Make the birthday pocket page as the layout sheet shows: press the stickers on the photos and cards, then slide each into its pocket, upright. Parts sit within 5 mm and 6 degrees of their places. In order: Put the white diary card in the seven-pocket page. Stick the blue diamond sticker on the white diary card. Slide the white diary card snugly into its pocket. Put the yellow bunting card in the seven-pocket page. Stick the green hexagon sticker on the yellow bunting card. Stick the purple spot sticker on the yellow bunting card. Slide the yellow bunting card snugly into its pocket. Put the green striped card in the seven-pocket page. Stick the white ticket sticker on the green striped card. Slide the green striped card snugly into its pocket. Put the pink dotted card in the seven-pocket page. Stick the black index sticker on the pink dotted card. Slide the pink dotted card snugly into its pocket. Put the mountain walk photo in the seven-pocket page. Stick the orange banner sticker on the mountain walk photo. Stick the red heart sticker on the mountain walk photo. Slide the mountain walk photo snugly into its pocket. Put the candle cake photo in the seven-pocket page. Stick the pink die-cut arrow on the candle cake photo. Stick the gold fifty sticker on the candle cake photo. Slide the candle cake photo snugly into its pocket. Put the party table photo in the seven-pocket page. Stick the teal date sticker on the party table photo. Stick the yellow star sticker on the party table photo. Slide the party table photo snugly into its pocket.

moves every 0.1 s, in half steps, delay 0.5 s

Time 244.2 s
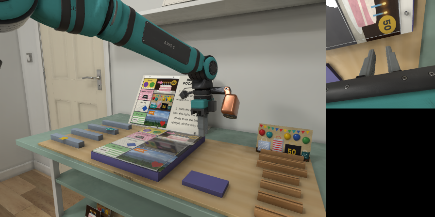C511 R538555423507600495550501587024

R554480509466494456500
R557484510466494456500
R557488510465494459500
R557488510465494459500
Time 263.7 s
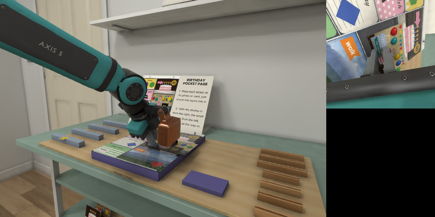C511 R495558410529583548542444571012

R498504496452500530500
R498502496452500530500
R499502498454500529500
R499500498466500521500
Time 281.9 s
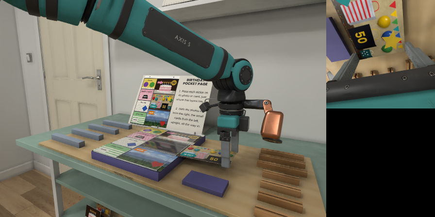C511 R550561385504600498550500587101

R452502525502500504500
R438502533
R431500537503500503500
R430500539503500503500
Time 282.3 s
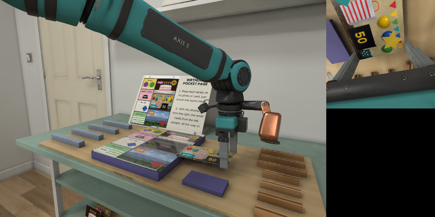C511 R549562386504600498550500587101

R428500540
R430500539502500504500
R428500540
R435498535
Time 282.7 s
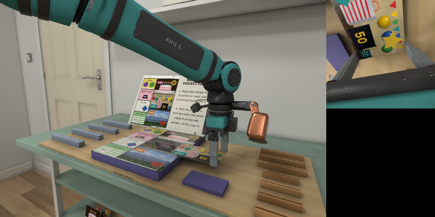C511 R542563390503600498550500587101

R442498532
R459498520501500502500
hold
hold
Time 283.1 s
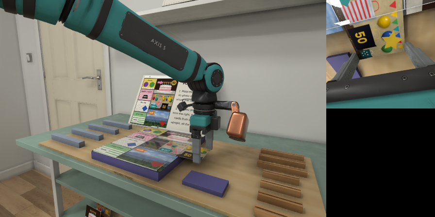C511 R531563396502600499550500587101

hold
hold
R500496500503500501509
R504496498
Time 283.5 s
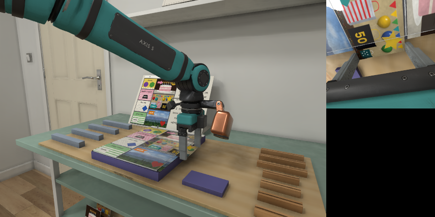C511 R523563400501600499550500587101

R514496492
R522498486
R527498482
R525498483
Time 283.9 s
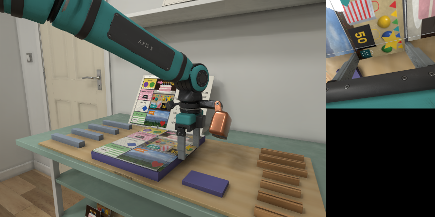C511 R522563401500600499550500587102

hold
R509496492500500500472
R501496497
R496496500
